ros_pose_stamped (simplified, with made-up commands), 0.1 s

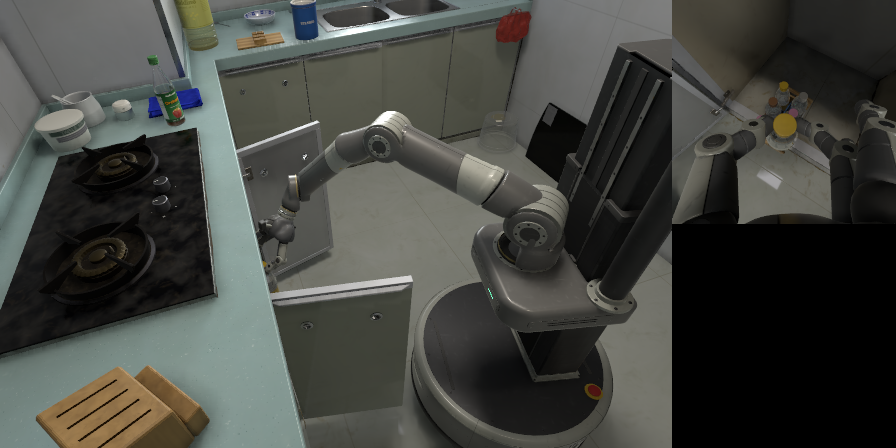R 768 -242 501, 52 46 -72, 67 -74 2, 23, tips 0 -24 175, 30 99 175, 0 23 178, -30 94 176. Base. Camera 508 660 1480, 1 -74 -68, -100 6 -8
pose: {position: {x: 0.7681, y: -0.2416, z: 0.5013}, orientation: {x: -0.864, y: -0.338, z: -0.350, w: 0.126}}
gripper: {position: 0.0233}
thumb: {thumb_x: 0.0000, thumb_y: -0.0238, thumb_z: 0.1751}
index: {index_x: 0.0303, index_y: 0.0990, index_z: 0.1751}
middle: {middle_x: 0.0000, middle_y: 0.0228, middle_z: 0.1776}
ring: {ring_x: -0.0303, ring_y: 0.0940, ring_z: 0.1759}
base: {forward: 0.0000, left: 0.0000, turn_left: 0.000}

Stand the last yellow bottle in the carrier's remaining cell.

pose: {position: {x: 0.7803, y: -0.2395, z: 0.4898}, orientation: {x: -0.864, y: -0.337, z: -0.353, w: 0.123}}
gripper: {position: 0.0087}
thumb: {thumb_x: 0.0000, thumb_y: -0.0007, thumb_z: 0.1646}
index: {index_x: 0.0303, index_y: 0.0993, index_z: 0.1750}
middle: {middle_x: 0.0000, middle_y: -0.0148, middle_z: 0.1588}
ring: {ring_x: -0.0303, ring_y: 0.0941, ring_z: 0.1758}
base: {forward: 0.0001, left: 0.0000, turn_left: 0.000}
